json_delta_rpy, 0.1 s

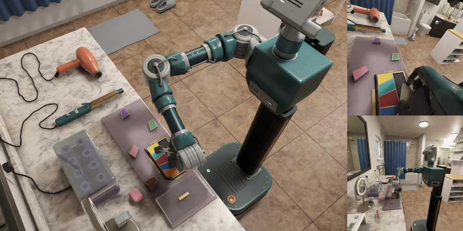R 457 -63 56, 24 -18 -95, -61 -79 0, 23, tips 17 20 107, 17 72 108, 7 45 63, -10 43 56, -22 42 51. Base. Camera 743 355 1047, -33 -46 -82, -82 57 1

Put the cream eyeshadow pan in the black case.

{"arm": {"position": {"x": -1.8, "y": 6.2, "z": 0.2}, "rotation": {"roll": 0.0, "pitch": -0.1, "yaw": -6.0}, "grip": 0.08}}
